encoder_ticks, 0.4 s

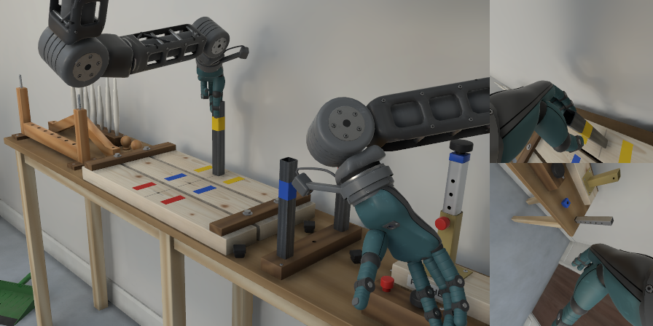R joints 0 44 -121 121 13 -104 154, -235 -246 197, -76 -11 -64, 45 -79 -41, 96, tips 15 -12 123, 21 106 124, 4 106 125, -13 107 122. L joints 10 24 -27 98 -1 -70 52, 536 231 216, -1 -2 -100, -94 -34 1, 42, tips 15 -18 124, 24 -75 125, 6 -76 125, -10 -40 66. Torso joints 610. Base. Camera -816 -216 565, 91 25 -33, 27 -96 1
2045,2548,673,3423,2201,864,3801,96,15,-12,123,21,106,124,4,106,125,-13,107,122,2157,2325,1735,3161,2033,1248,2638,42,15,-18,124,24,-75,125,6,-76,125,-10,-40,66,610,0,0,2048

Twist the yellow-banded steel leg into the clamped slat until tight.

2045,2547,673,3420,2201,867,3801,96,15,-12,123,21,106,124,4,106,125,-13,107,122,2230,2172,1723,3039,1821,961,3044,17,15,-30,124,24,-62,125,6,-62,125,-10,-40,66,611,0,0,2048
